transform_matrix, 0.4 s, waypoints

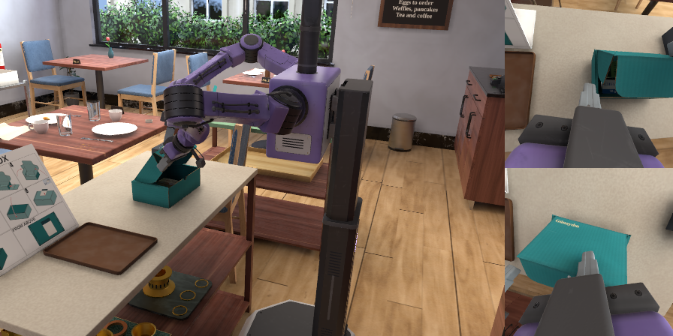R 569 -28 193, 22 19 -96, 34 -93 -10, 0. L 493 154 173, 65 -14 -74, -22 -97 -1, 0. Base. Camera -204 1408 722, 27 -89 -36, -95 -30 3
right matrix: 0.914 0.340 0.221 0.569 0.302 -0.935 0.187 -0.028 0.270 -0.105 -0.957 0.193; gripper: 0.000
left matrix: 0.724 -0.224 0.653 0.493 -0.172 -0.975 -0.143 0.154 0.668 -0.009 -0.744 0.173; gripper: 0.000
base: 0.000 0.000 0.000

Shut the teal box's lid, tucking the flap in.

right matrix: 0.914 0.340 0.220 0.563 0.302 -0.935 0.188 -0.028 0.270 -0.105 -0.957 0.188
left matrix: 0.664 -0.540 0.517 0.482 -0.422 -0.842 -0.337 0.049 0.617 0.006 -0.787 0.204
base: 0.000 0.000 0.001
